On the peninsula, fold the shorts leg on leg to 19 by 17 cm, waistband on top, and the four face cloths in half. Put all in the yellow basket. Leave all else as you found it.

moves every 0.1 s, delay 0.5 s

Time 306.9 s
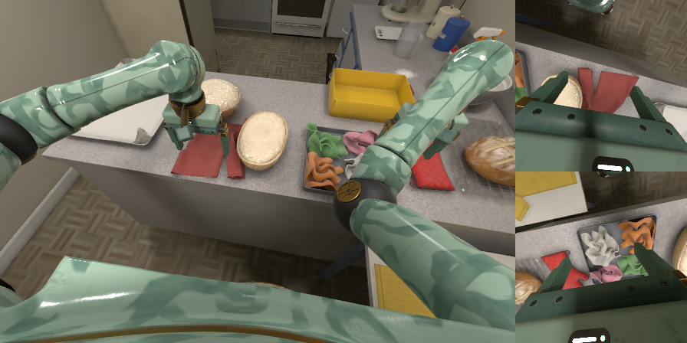C556 R591603340500600501401500514110e546578291 L468606344500600501401500514110e405559309 E508556

hold
E491501
E469503
E437506
E404510
E376513
E358515
E353515
E362514
E383512
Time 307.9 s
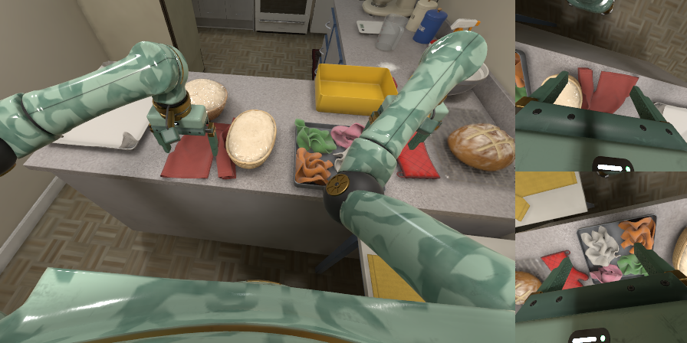C556 R580603349500600501400500503110e540578295 L457606339500600501400500503110e398559298 E503556

E415509
hold
hold
hold
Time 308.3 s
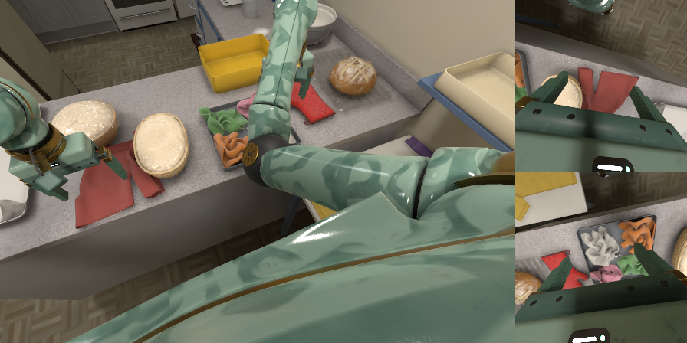C559 R509602373500600501413500450110e503577306 L410605300499600500413500450110e381558234 E471559

hold
hold
hold
hold
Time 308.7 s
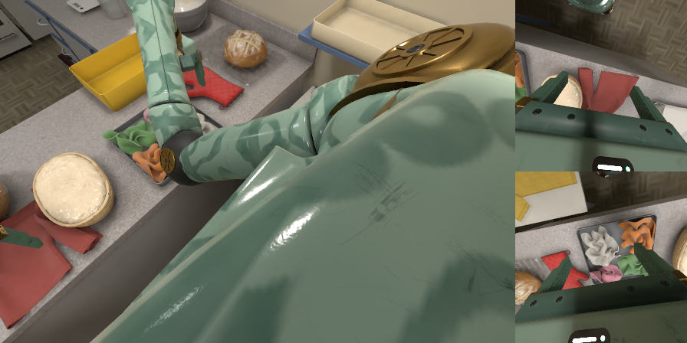C562 R453601363499600501441500419110e474577300 L392604257499600500441500419110e392557185 E447562

E503499
E521499
E551498
E586497
E616496
E634495
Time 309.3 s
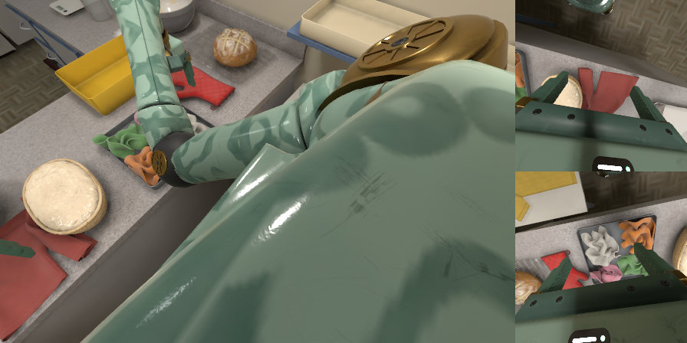C562 R449601362499600501443500418110e473577300 L391604254499600500443500418110e394557182 E445562

E638495
E626495
E600496
E565498
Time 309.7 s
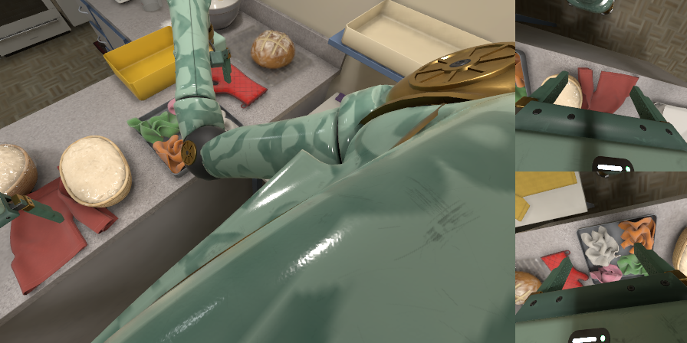C562 R479602371500600501426500432110e488577305 L398604279499600500426500432110e384558208 E458562

hold
hold
hold
hold
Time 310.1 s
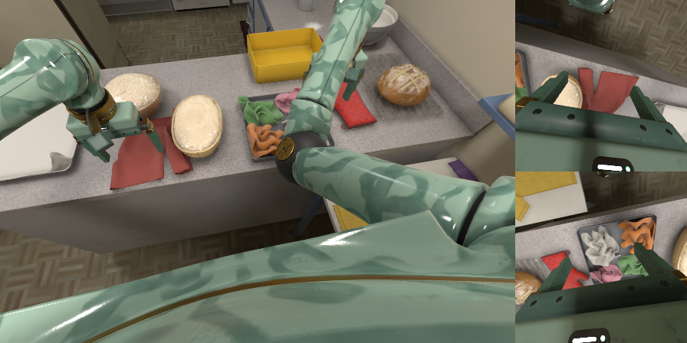C560 R555602363500600501402500482110e526577303 L437604329500600500402500482110e387558276 E490560

hold
hold
hold
B501502500
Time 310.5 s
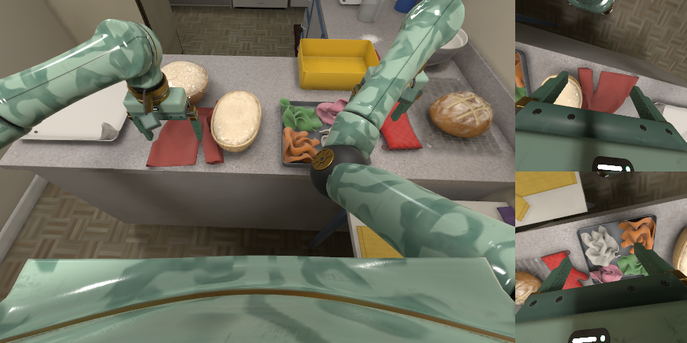C560 R575602353500600501400500499110e537577298 L453605338500600501400500499110e395558295 E500560

B504505500
L499500500 B507510499
R499500501 B510515499
B514519499
B517523499
B519527498
B521530498
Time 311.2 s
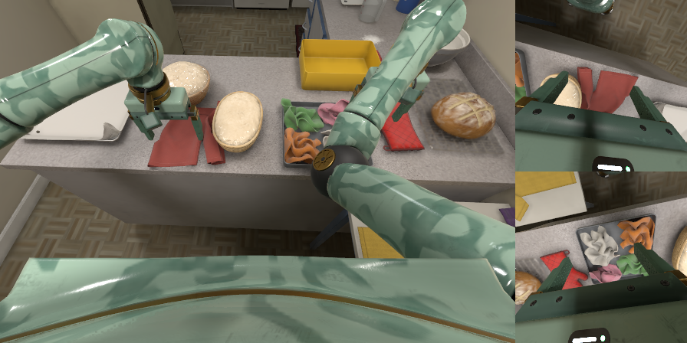C560 R575602353500600501400500499110e537577298 L453604339499600501400500499110e396558295 E500560

B524533498
B526535498
B527537498
B527539497
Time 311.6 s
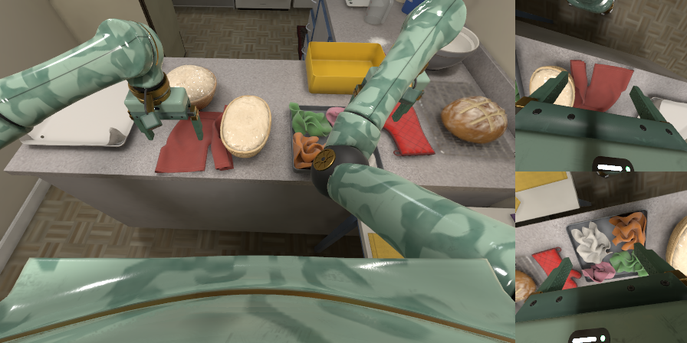C560 R575602353500600501400500499110e538577297 L453605339500600501400500499110e397558294 E500560

B528540497
R499499499 B528539498
B528539498
B528538497
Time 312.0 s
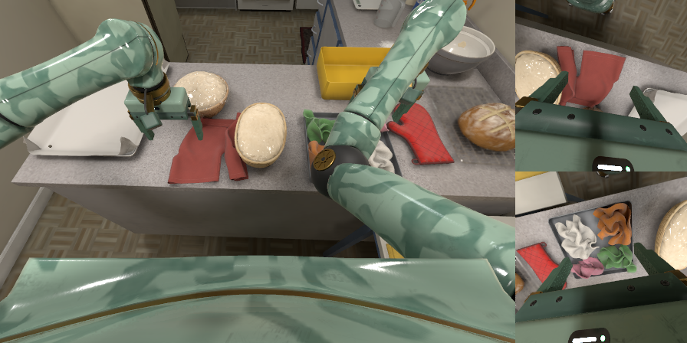C560 R575602353500600501400500499110e539577297 L453605339500600501400500499110e397558294 E500560

B527537497
B525535498
B522532498
B521530498
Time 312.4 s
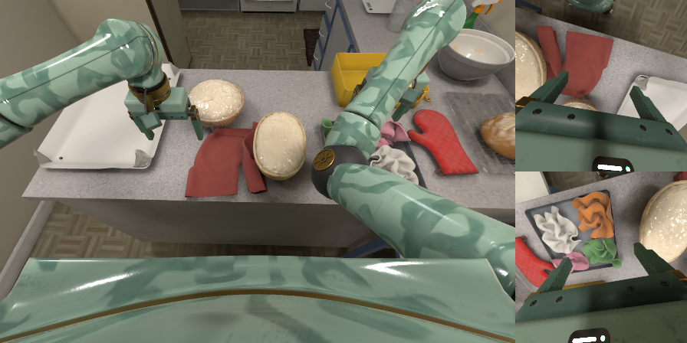C560 R575602353500600501400500499110e539577297 L453605339500600501400500499110e398558294 E500560

B518526499
B516522499
B513517499
B509513499
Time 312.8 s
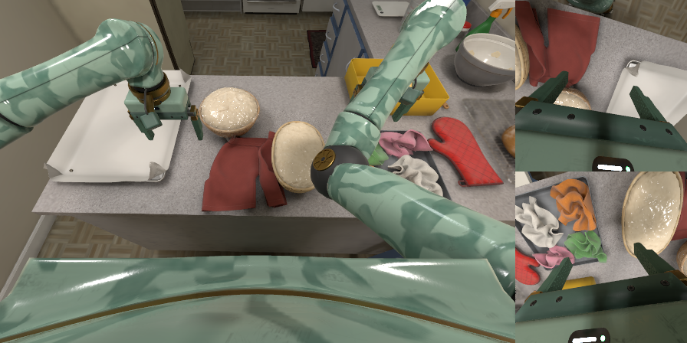C560 R575602353500600501400500499110e539577296 L453605339500600500400500499110e398558294 E500560

B506508499
hold
hold
hold
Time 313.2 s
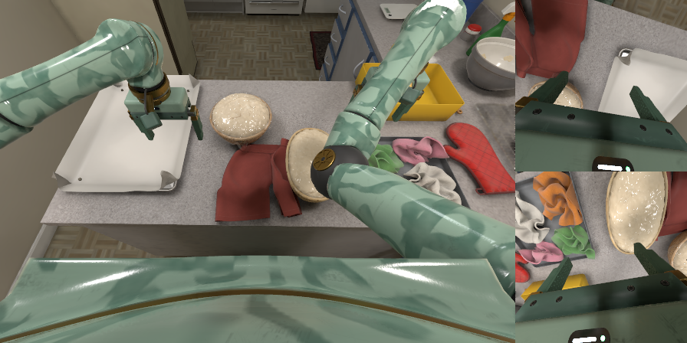C560 R575602353500600501400500499110e538577297 L453605339500600500400500499110e397558294 E500560

hold
hold
hold
hold
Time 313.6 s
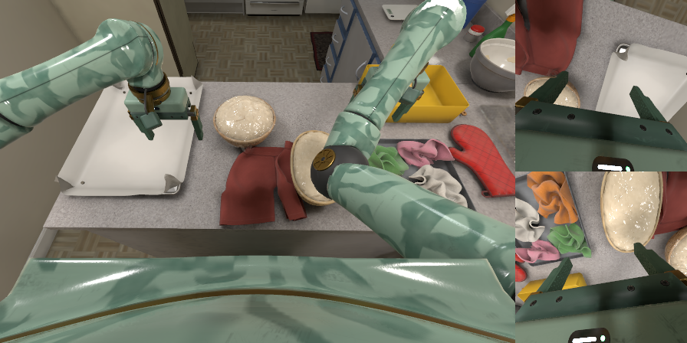C560 R575602353500600501400500499110e537577298 L453605339500600500400500499110e396558295 E500560

hold
hold
R501499499500499499500
R504497499500497497500
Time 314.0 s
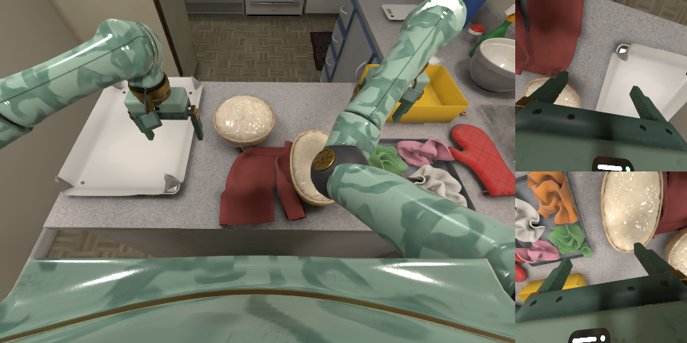C560 R575602353500600501400500499110e537577298 L453605339500600500400500499110e396558295 E500560

R508495499501494494500
R511493499501491491500
R513490499500489489500
R516487500500486486500
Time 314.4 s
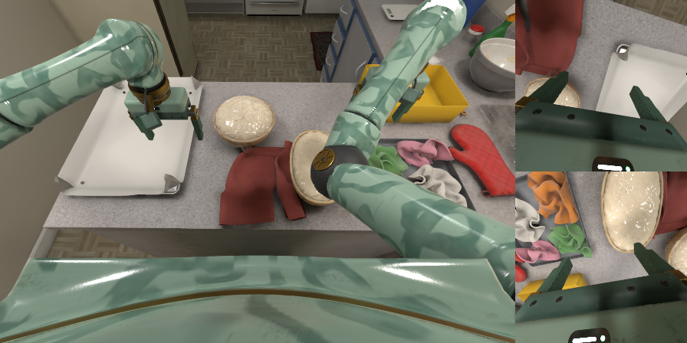C560 R575602353500600501400500499110e537577298 L453605339500600500400500499110e395558295 E500560

R518484500500483483500e502506496
R519480501500481480500e501507495
R519475503499479478500e502508494
R517470505498477475500e504510494
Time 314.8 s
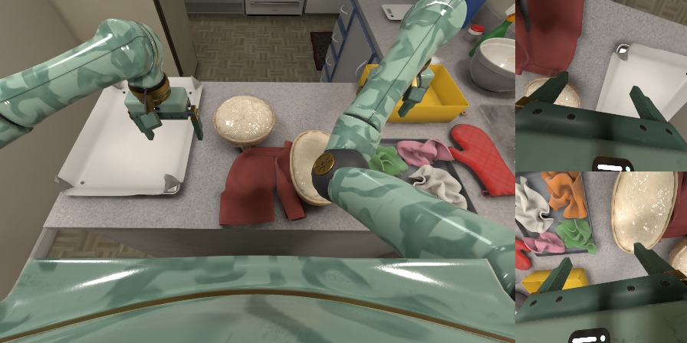C560 R578600353510599502401510489110e538579297 L453605339500600500400500499110e395558295 E500560

R515464508498475472500e505511492
R510460510497473468500e505513490
R504455513496472465500e506514489
R497454516495472463500e510516488
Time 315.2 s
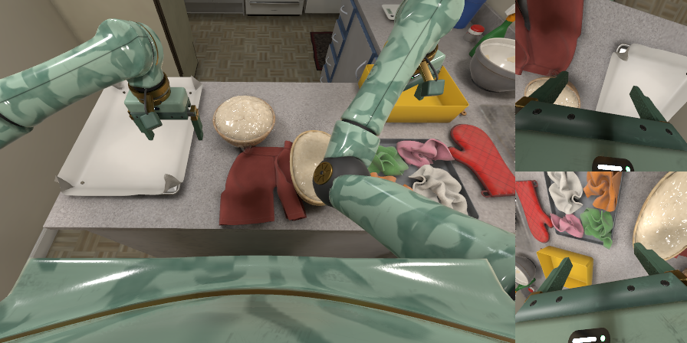C560 R586592353535594508413535465110e539581296 L453605339500600500400500499110e396558295 E500560

R489458522494472460500e517518487
R480469528492472458500
R469484533490471456500
R458503535488469456500
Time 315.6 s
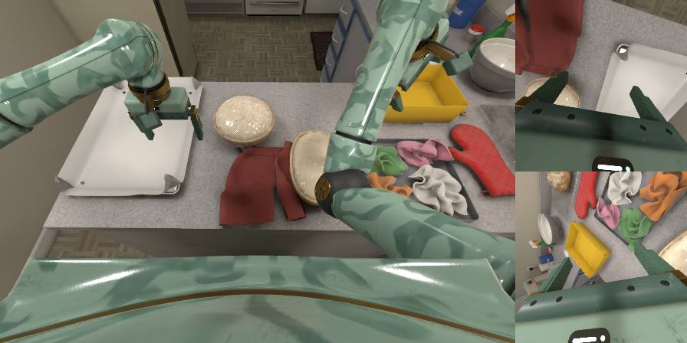C560 R591576357565572524454563437110e540585293 L453605339500600500400500499110e395558295 E500560

R450519532486468453500
R453525523487471450500e554517478
R470515511492480445500e562509483
R492494500500491441500e566498489
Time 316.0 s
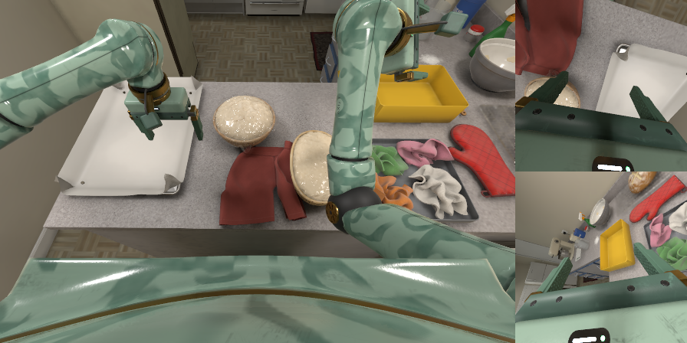C560 R585561367581531550521563425110e547592288 L453605339500600500400500499110e396558295 E500560

R499478494508495440500e567489493
R484469493513487445500e567479497
R460471496512472459500e560472502
R444478496505459476500e550469505
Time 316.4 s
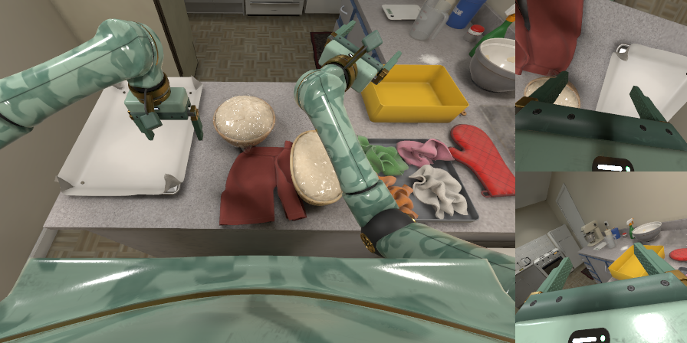C560 R565568378561491578579511440110e564601279 L453605339500600500400500499110e396558295 E500560

R438489492495453487500e541469505
R440501484486453491500e536469504
R445513475479455492500e535467502
R454525467473459491500e533466500
